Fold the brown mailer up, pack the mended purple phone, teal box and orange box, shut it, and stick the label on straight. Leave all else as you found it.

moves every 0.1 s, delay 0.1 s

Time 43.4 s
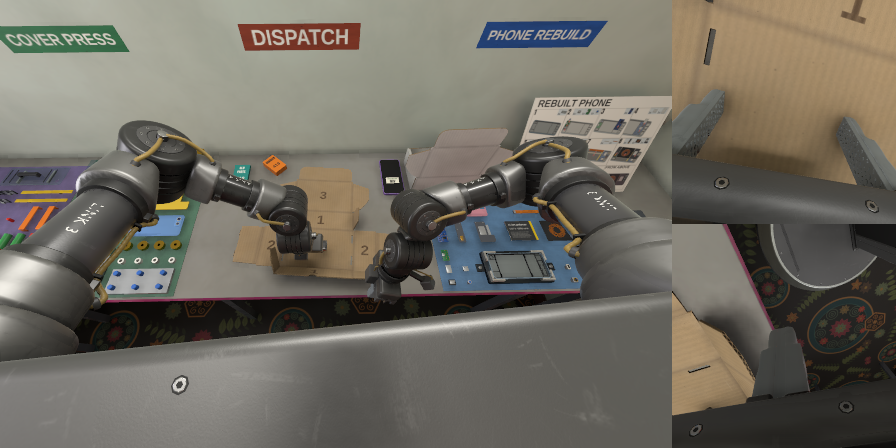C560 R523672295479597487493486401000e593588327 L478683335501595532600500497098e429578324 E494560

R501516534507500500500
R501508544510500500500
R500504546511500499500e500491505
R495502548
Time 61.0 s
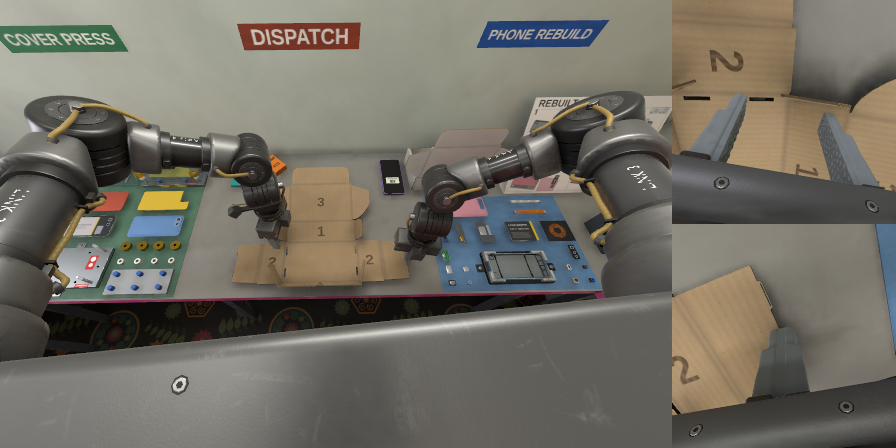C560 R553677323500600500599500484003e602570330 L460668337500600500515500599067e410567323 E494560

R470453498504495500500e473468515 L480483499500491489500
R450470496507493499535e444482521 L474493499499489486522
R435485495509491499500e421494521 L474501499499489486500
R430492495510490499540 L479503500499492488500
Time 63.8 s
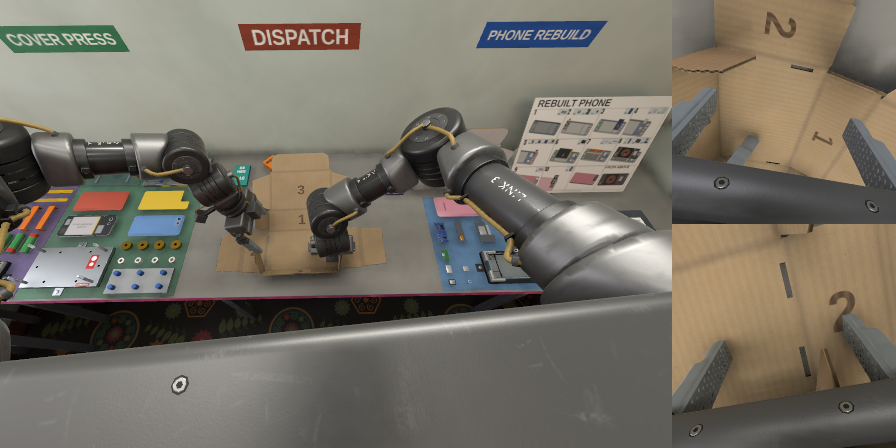C560 R498683333499595531600500502097e544580333 L449662337522597501497499600110e385566313 E494560

hold
hold
L500501503
L500501504
hold
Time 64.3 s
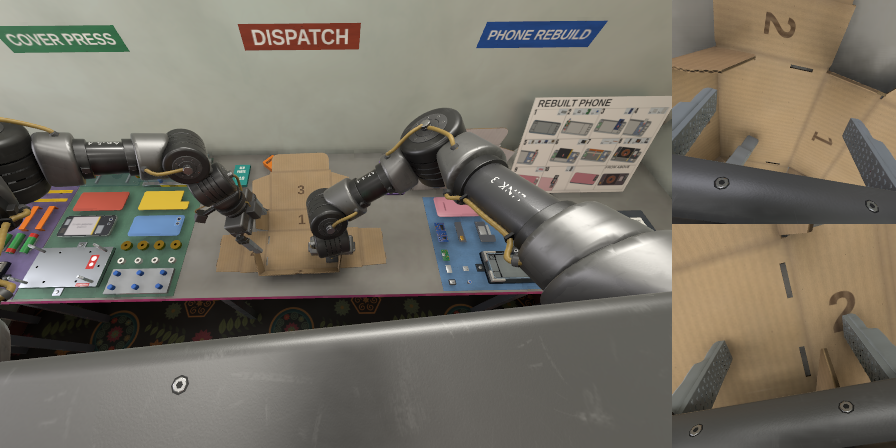C560 R498683333499595531600500502097e543580333 L449662337522597501497499600110e385566313 E494560

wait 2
R509510503
R516510503
R528510504 L501501502
R536510503
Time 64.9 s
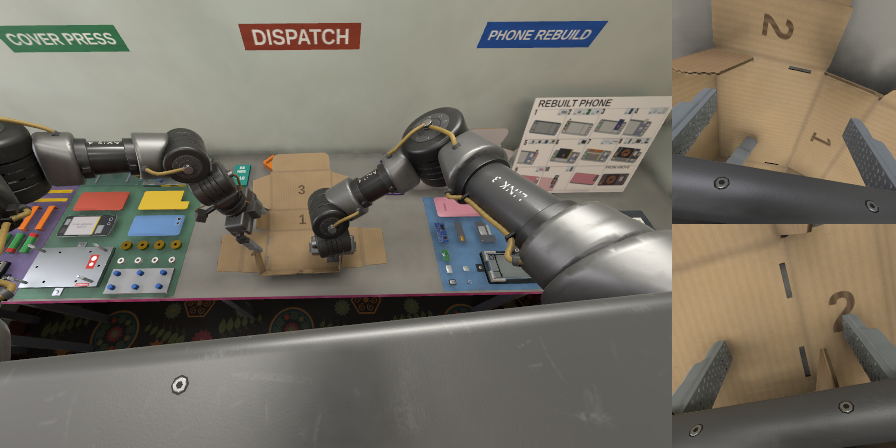C560 R499683333499595531600500502097e546580333 L449662337522597501497499600110e385566313 E494560

R539510503
R536510502
R524510502499500500503
R514510501
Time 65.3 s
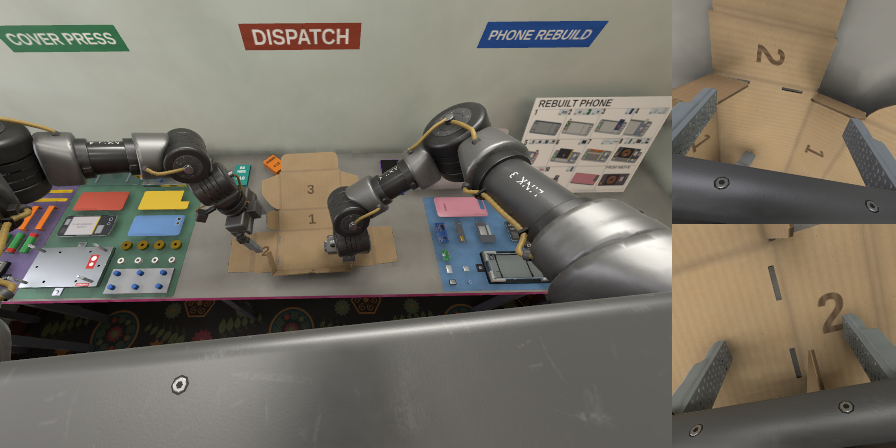C560 R510683333499595532600500502096e555579335 L449662337522597501497499600110e385566313 E494560

hold
hold
hold
hold
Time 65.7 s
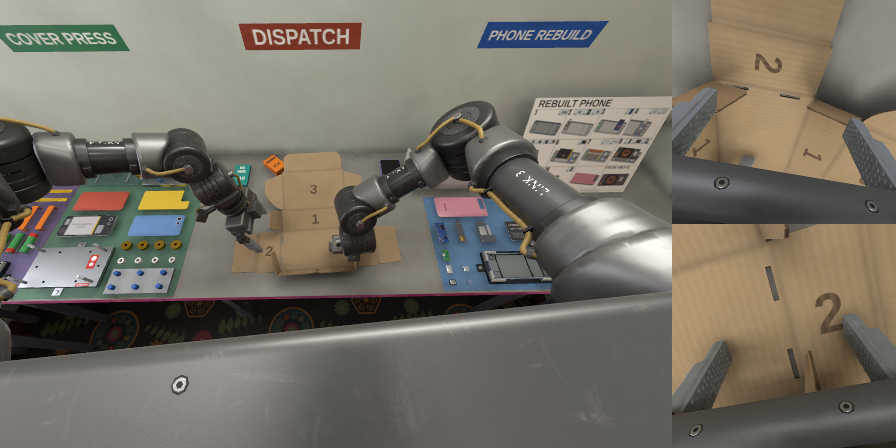C560 R512683333499595532600500502097e557579335 L449662337522597501497499600110e386566313 E494560

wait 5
L502500501
hold
hold
hold
R503503501 L497505500499499500500
R500497503 L492510498500498500500
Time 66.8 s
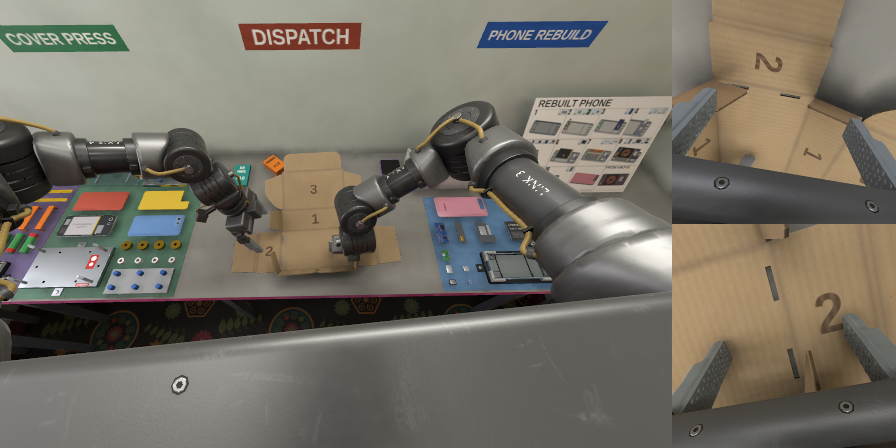C560 R512683333499595532600500503097e557579335 L449662337522597501497499600110e385566313 E494560

R496494514492499500500 L488519496500497500500
R490491525485497499500 L488524495
R478492523486497499500 L491529496500498500500e500514496
R467495511493498500500 L496530498e504515498
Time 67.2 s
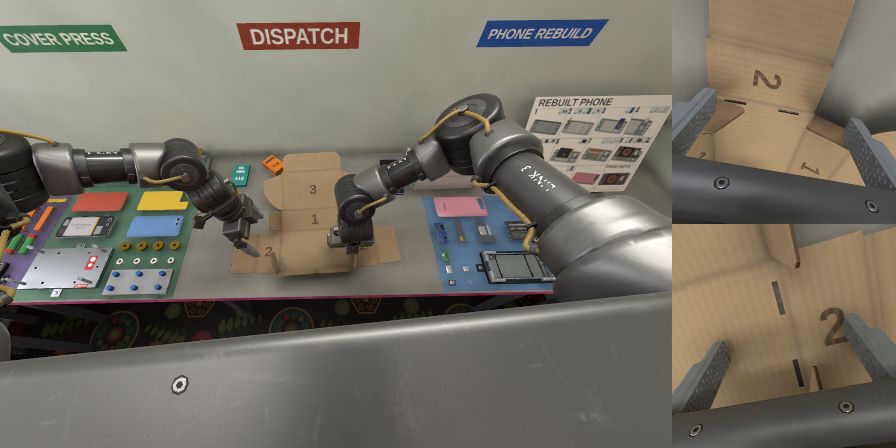C560 R510681337500597523600499504099e558576336 L445668336522597502494500600110e382569309 E494560

R462499494502499501500 L500526500
R466502484508499501500 L501520500
R476503478511500501500 L501511500
R488503479511500501500 L500505499
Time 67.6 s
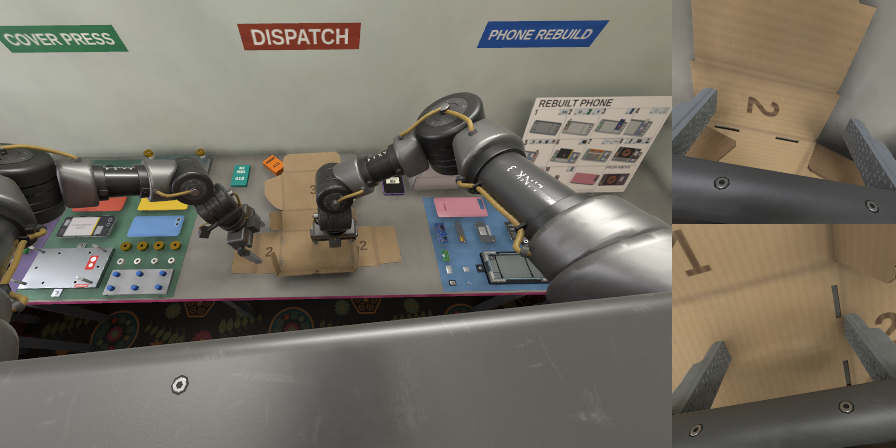C560 R498680338499598520600500506099e547576334 L445678335522597502493500600110e384575309 E494560

R495505486508500501500
R499507495
R500509500
R500509500 L502500500
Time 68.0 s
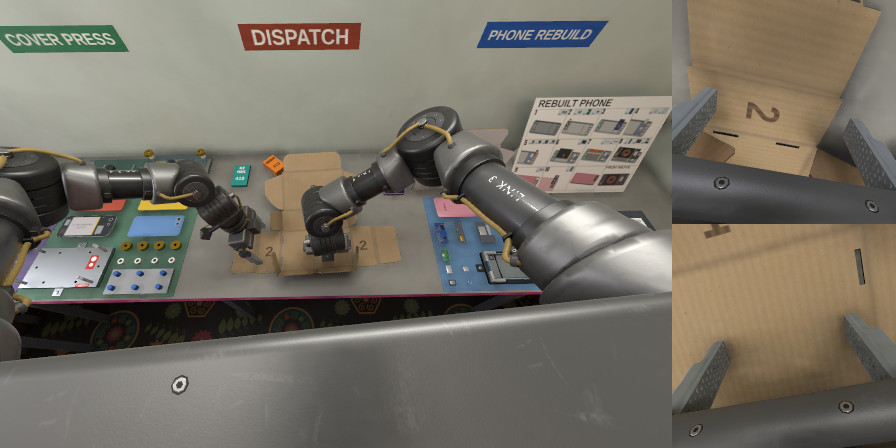C560 R494682332498595531600500506099e541580332 L445679335522597502493499600110e385576309 E494560

R500508500 L513500501
R500509500 L526500502
L537501504
L542501505
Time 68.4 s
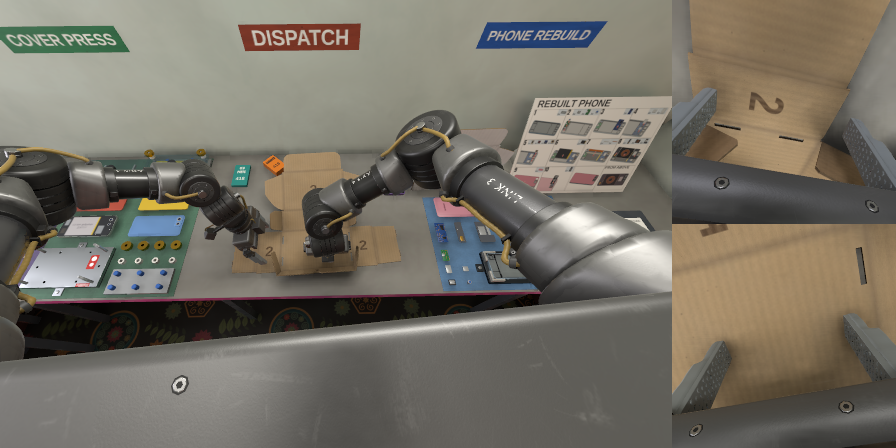C560 R494683333498595532600500506098e542581333 L449679336522597502493499600110e388577312 E494560

L543501505
R500509500 L538497504499500500500
L519477505497501502500e519483514
L496458508493501505493e507463514
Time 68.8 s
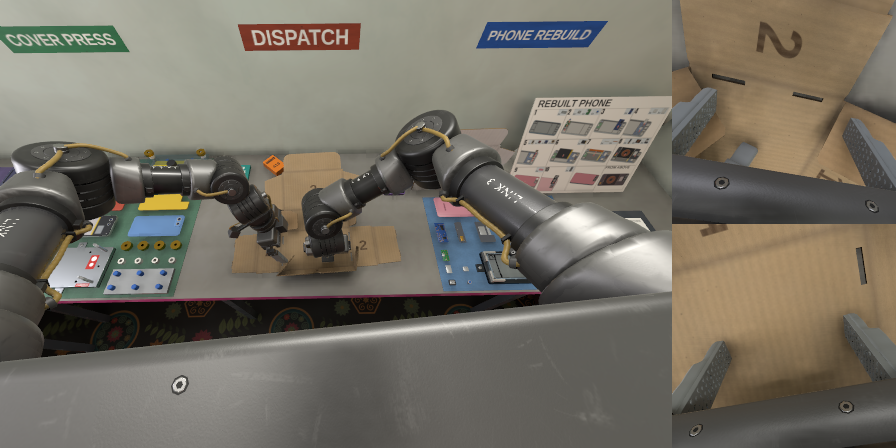C560 R494683333498595532600500506098e541581332 L464679337522598502493500600110e400580316 E494560

L479450519488501510500
L476457528484501514490
L480472535485501513500
L487487534489501510500
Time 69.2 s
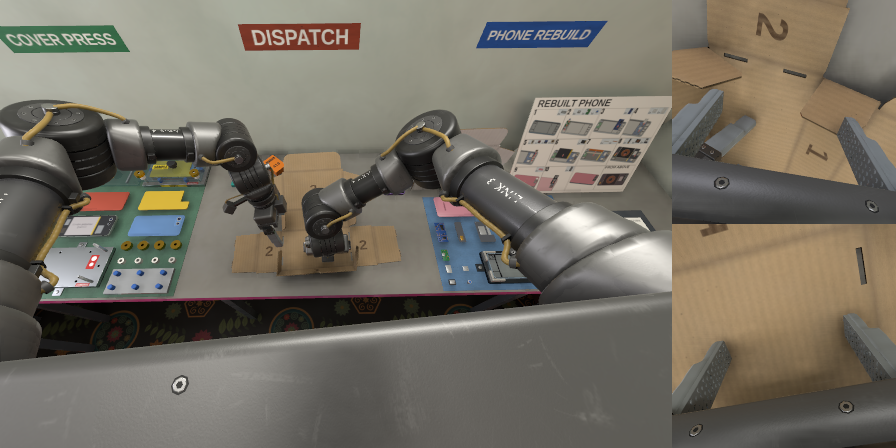C560 R494683333498595532600500506098e542581333 L460663343511599489494511599100e407566323 E494560

L492498523
hold
hold
hold
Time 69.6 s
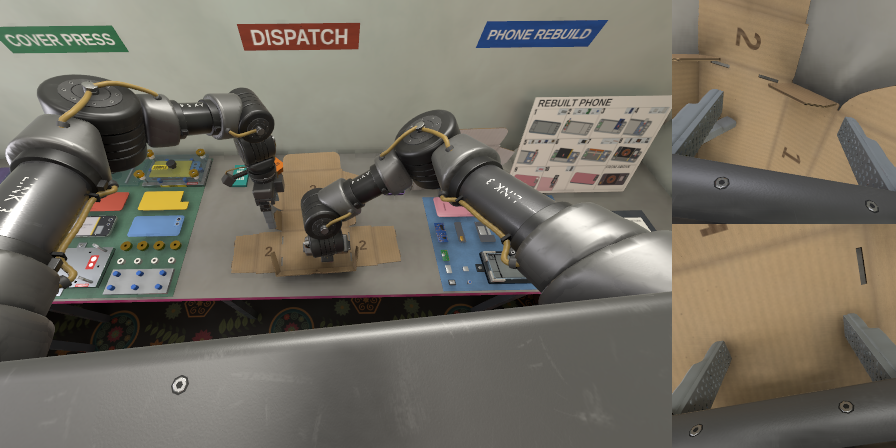C560 R494683333498595532600500506098e541581332 L456660351502598480493521598100e418562326 E494560

hold
hold
hold
L498501501
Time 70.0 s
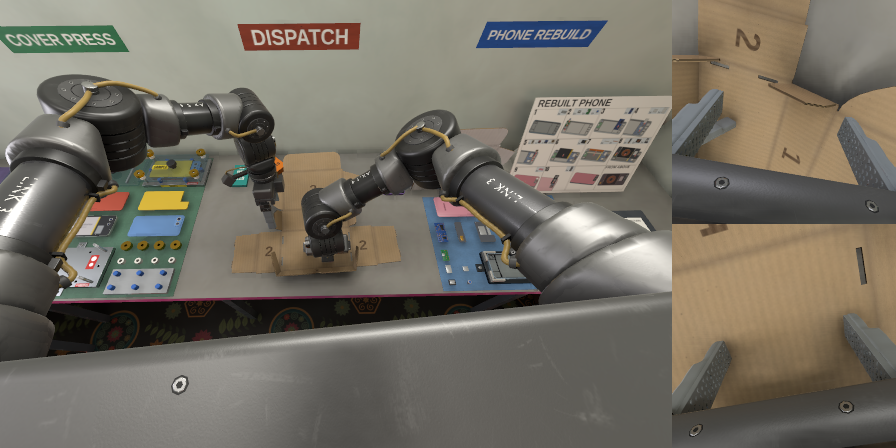C560 R494683333498595532600500506098e541581332 L456660351502598480493520598100e419562326 E494560

hold
hold
L500501502
hold
hold
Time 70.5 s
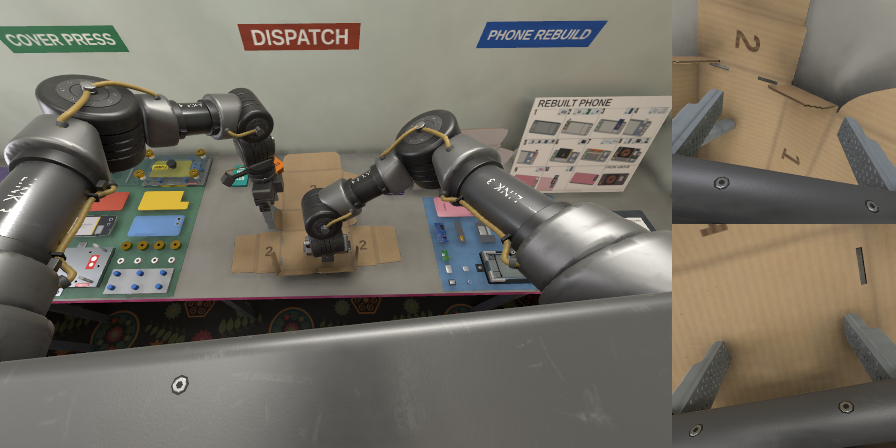C560 R494683333498595532600500506098e541581332 L456660351502598480493520598100e418562326 E494560

R500510500 L500512501
L500523500
L500528499
L499522499
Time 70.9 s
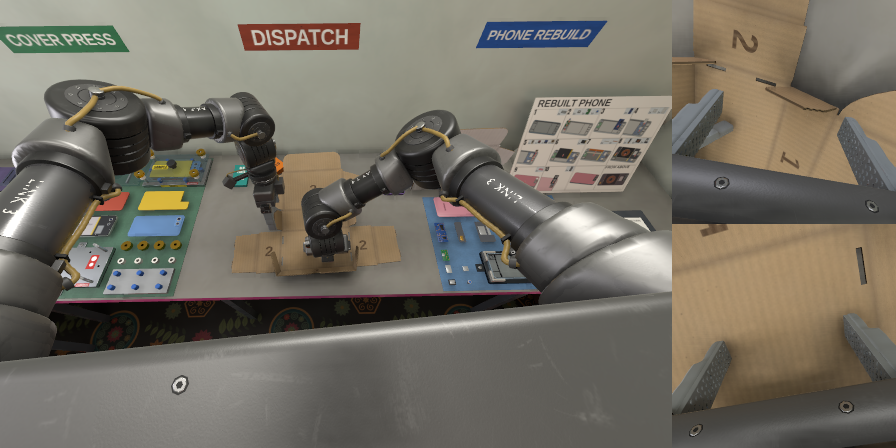C560 R494683333498595532600500506098e541581332 L456663351502598480493520598100e419565326 E494560

L499512496
L500503492
L501495488
L501491486
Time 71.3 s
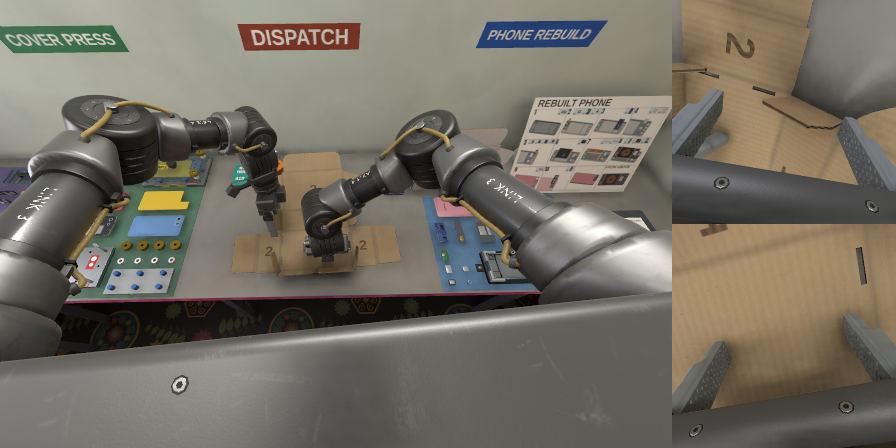C560 R494683333498595532600500506098e541581332 L456669349502598480493520598100e419569325 E494560

L501491482
L501493480
L501496478500500500500
L502499477501500501500e488498497
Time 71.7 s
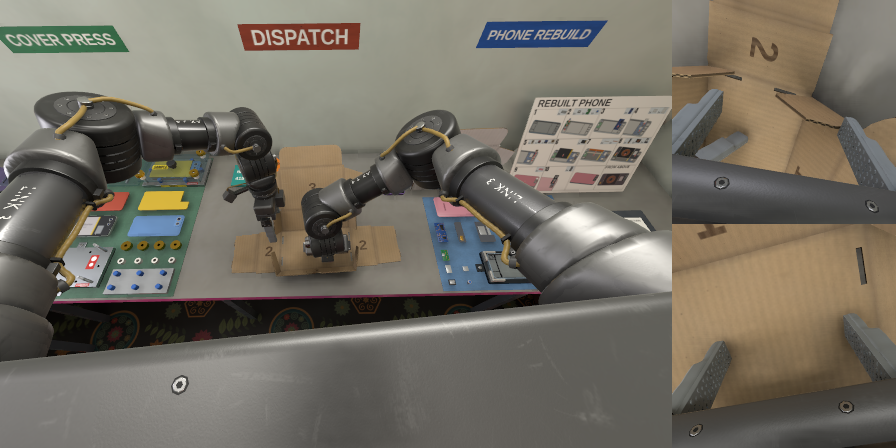C560 R494683333498595532600500506098e541581332 L457665343502598481493519598100e413567325 E494560

L501503477502500501500e489500497
L501506478502500500500
L500506485
hold
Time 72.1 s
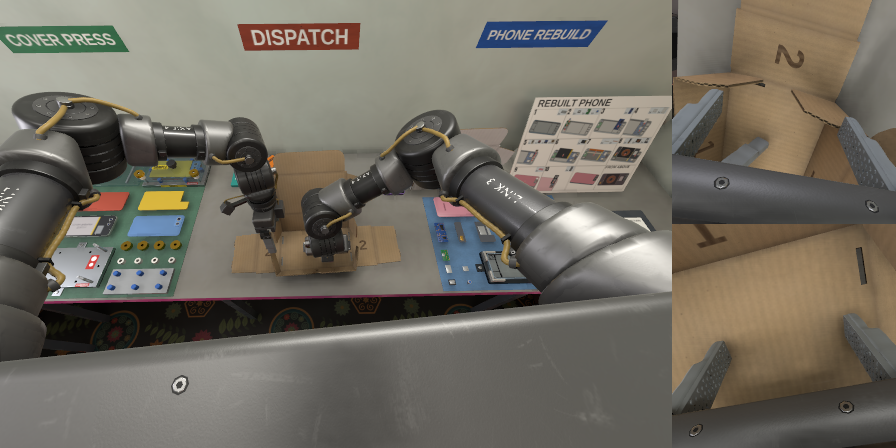C560 R494683333498595532600500506098e541581332 L457664335501599485493515599100e408566323 E494560

hold
hold
L500506494500500501508
L500508489502500501504
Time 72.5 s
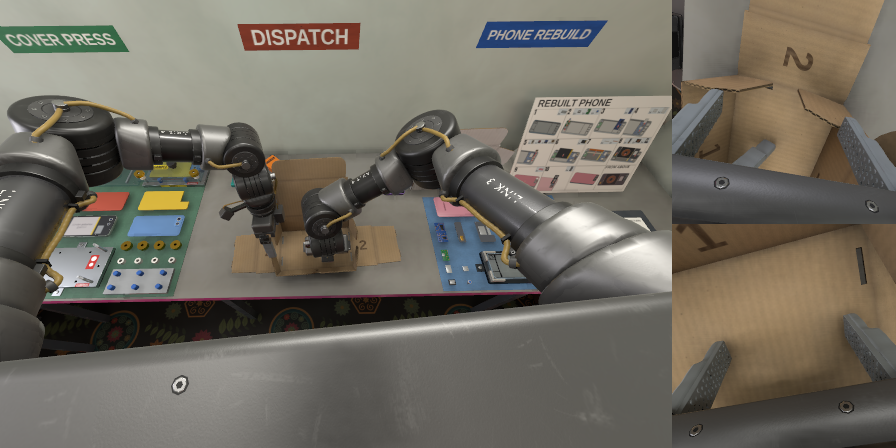C560 R494683333498595532600500506098e541581332 L457665333502599486493514599100e407567323 E494560

L500510489505500501500
L500511495506501500487
L500509502
L500508505501500500489
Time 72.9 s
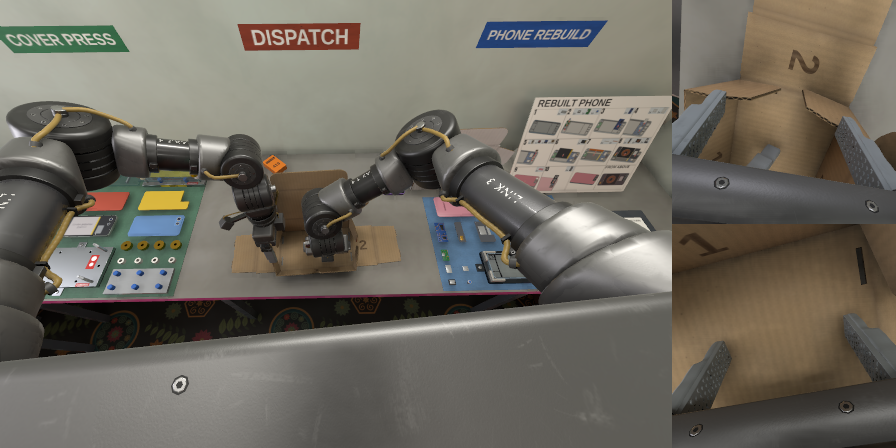C560 R494683333498595532600500506098e541581332 L458666330501600494493506600095e406568322 E494560

L500509506
L501510505501500500489
L501512506502500500500
L502512505503500500490
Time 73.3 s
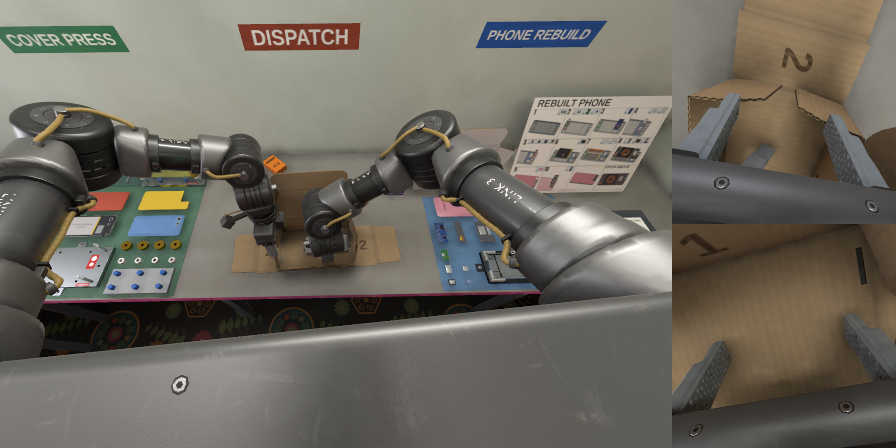C560 R494683333498595532600500506098e541581333 L458667332500600495493505600073e406568322 E494560

L503513504504500500500
L504513502503500500500
L504513501502500500500
hold
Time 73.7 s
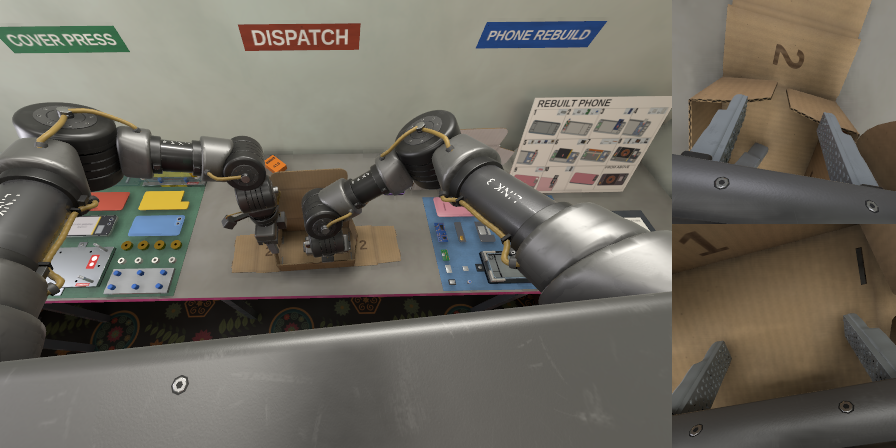C560 R494683334498595532600500506098e541581333 L458667334499600500493500600062e407569323 E494560

hold
hold
R500498500
R501483500498500500480
R506462503496500500500
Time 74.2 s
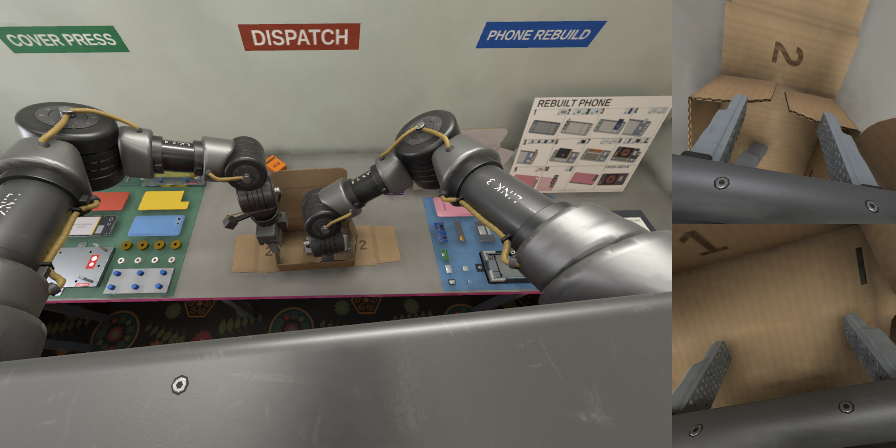C560 R494683333498595532600500506099e541581333 L459667334499600501494499600062e407569323 E494560

R515447506494500499460
R530449509491500499500
R544462510489500499460e552462515
R557480512488500499500
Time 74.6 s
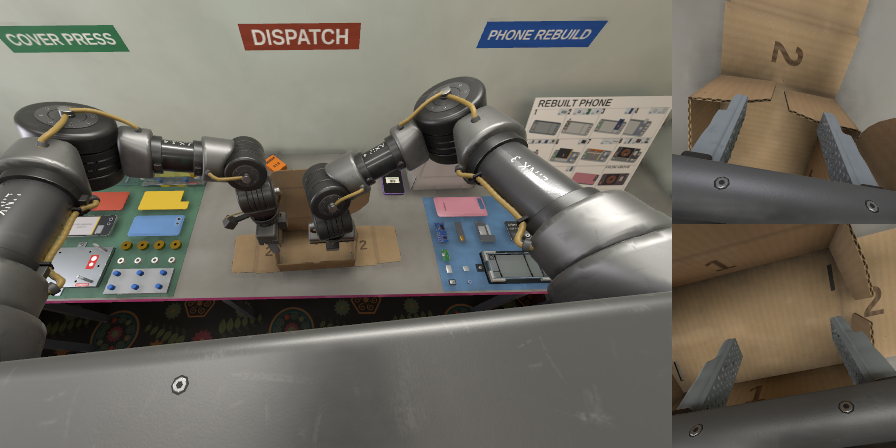C560 R499666334498597526600500506070e549568338 L459667333500600501494499600062e407569323 E494560

R563492512489500499473
R567499512489500499500
R566502511489500499483
R565510510490500499500
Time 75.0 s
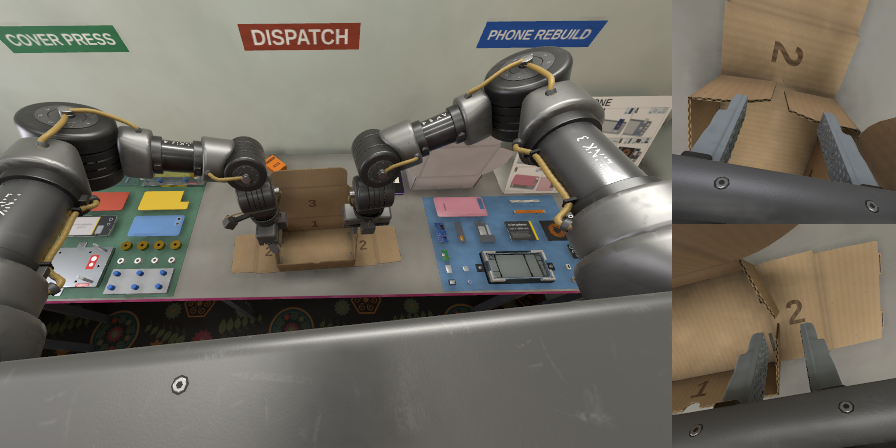C560 R522660337499599512600500506029e574561339 L459667333499600501494499600062e407569322 E494560

R561520509492500500485e551504487
R552535507495500500500e540515486
R543545506
R527547503
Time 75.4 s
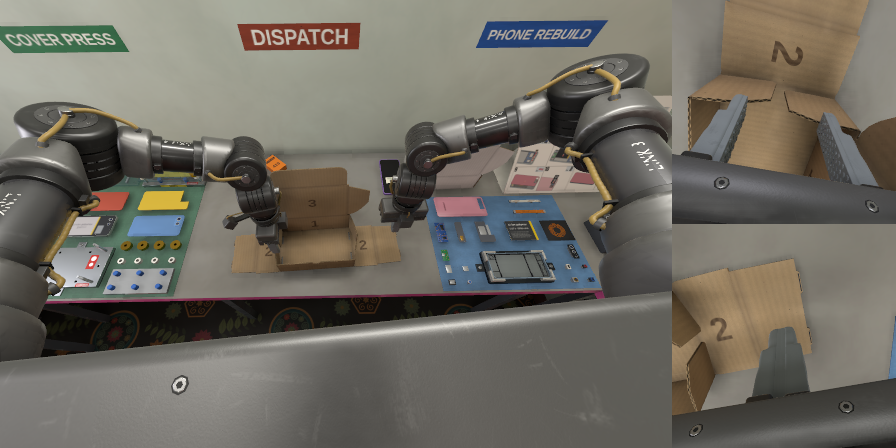C560 R545667341500600501600500506000e594562335 L459667333499600501494499600062e407569322 E494560

R513540502
R503524502
R499510501
hold
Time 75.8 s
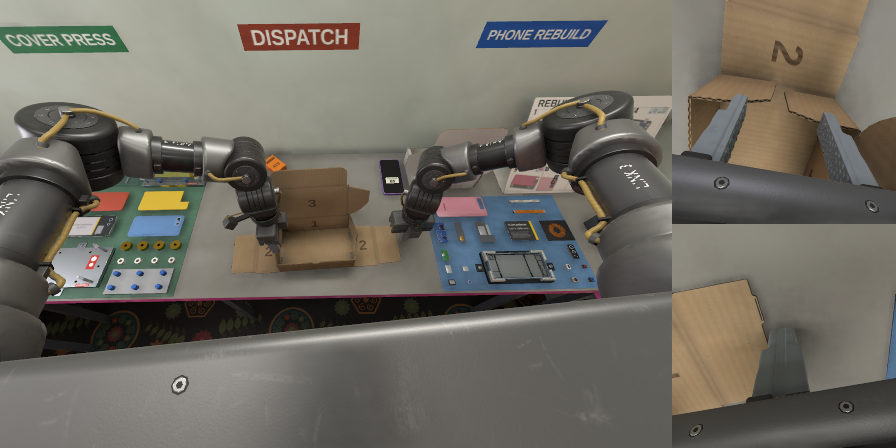C560 R553682341500600500600500507000e598572331 L459667333499600501494499600062e407569322 E494560

hold
hold
R500501502
hold
R500504502
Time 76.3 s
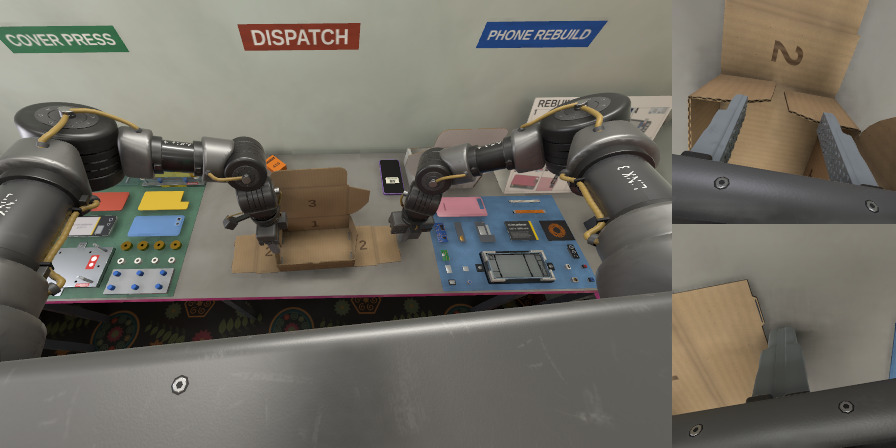C560 R552682341500600501600500506000e598573331 L459667333499600501494499600062e407569322 E494560

R499507501
R499508501
R498506501
R496503501
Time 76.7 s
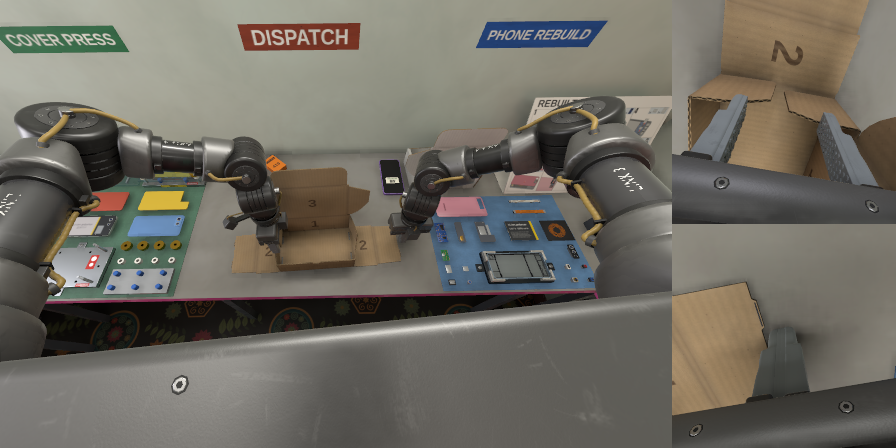C560 R552684341500600500600500506000e597574331 L459667333499600501494499600062e407569322 E494560

R493502501
R491501501
R492498501
R495492501
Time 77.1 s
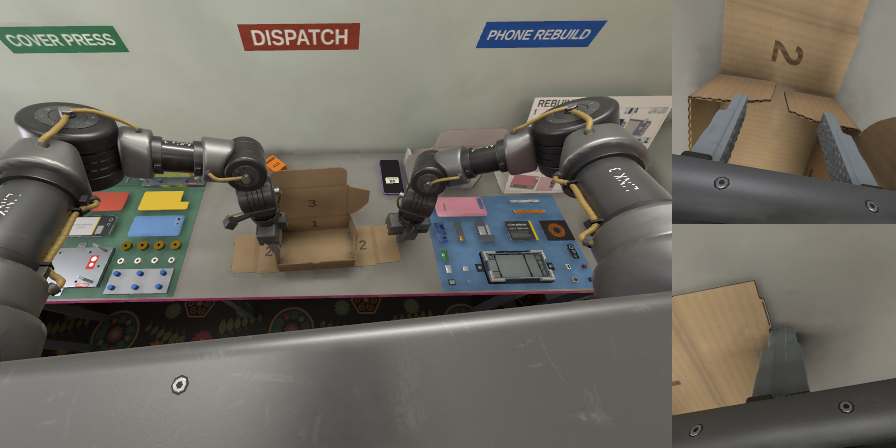C560 R551684341500600500600500507000e596574332 L459667333499600501494499600062e407569322 E494560

R494486501
R491479501
R486474500
R477471500e489480508
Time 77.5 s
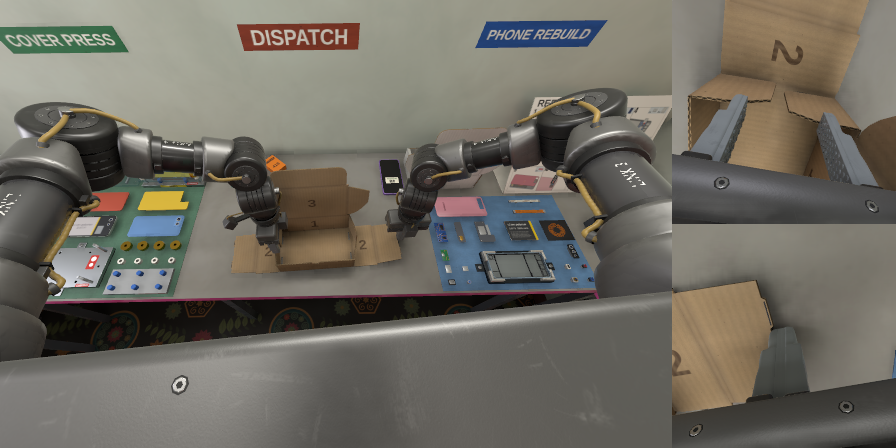C560 R549678341501600501600499506000e595571332 L458667333499600501494499600062e407569322 E494560

R468472499
R458479499
R450489498
R449503498
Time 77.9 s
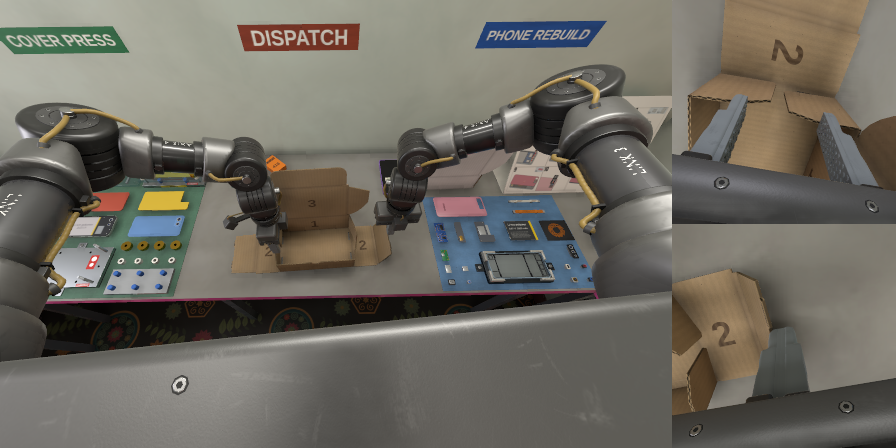C560 R538669340500600501600500507000e589565336 L459668334499600501494499600062e407569323 E494560

R456510498
R483500500
R514486502499501502500
R546486505499500510500e568484488
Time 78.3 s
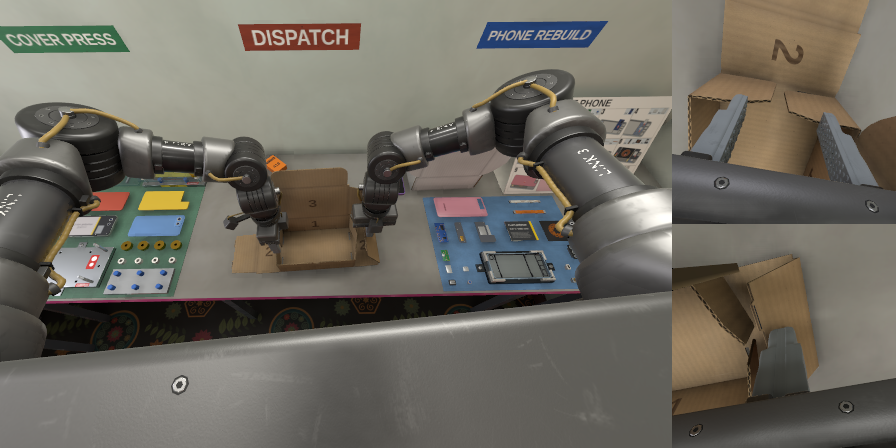C560 R526669339500600500600500506000e577568338 L459668333500600501494499600062e408569322 E494560

R560499505498500519500e599496471
R545519504498500523500
R517532502498500522500
R488541501499500516500
